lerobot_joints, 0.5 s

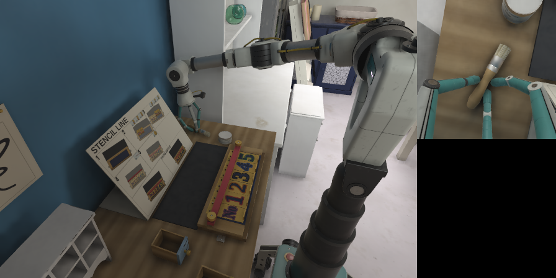R joints 71 26 -79 36 -104 90 113, 641 -272 10, -21 -5 -98, 22 97 -10, 21, tips 0 -20 199, 11 10 198, -12 9 198. Torso joints 411. Base. Camera 176 634 716, 32 -73 -60, -92 -39 -2
{"j1.pos": 71.2, "j2.pos": 26.4, "j3.pos": -78.6, "j4.pos": 36.2, "j5.pos": -103.7, "j6.pos": 89.8, "j7.pos": 113.2, "grip.pos": 12, "thumb_x.pos": 0.0, "thumb_y.pos": -20.3, "thumb_z.pos": 199.1, "index_x.pos": 11.1, "index_y.pos": 9.5, "index_z.pos": 198.0, "middle_x.pos": -12.4, "middle_y.pos": 9.0, "middle_z.pos": 198.0, "t1.pos": 411.4, "forward.pos": 0.0, "left.pos": 0.0, "turn_left.pos": 0.0}

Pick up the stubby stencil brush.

{"j1.pos": 73.4, "j2.pos": 28.1, "j3.pos": -78.4, "j4.pos": 39.9, "j5.pos": -103.1, "j6.pos": 93.0, "j7.pos": 114.9, "grip.pos": 2, "thumb_x.pos": 0.0, "thumb_y.pos": -12.3, "thumb_z.pos": 197.1, "index_x.pos": 12.0, "index_y.pos": 2.1, "index_z.pos": 197.4, "middle_x.pos": -12.0, "middle_y.pos": 2.5, "middle_z.pos": 197.2, "t1.pos": 411.4, "forward.pos": 0.0, "left.pos": 0.0, "turn_left.pos": 0.0}
